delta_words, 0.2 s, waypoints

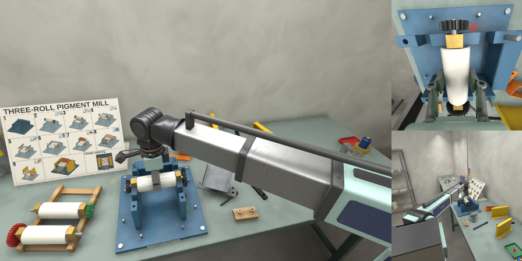R -122 531 454, 0 100 0, -22 0 97, 49. Base. Camera 648, 1 58 81, 100 -1 0

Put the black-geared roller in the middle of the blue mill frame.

R right 1 down 3 tipaway 0 close 10 B500500500
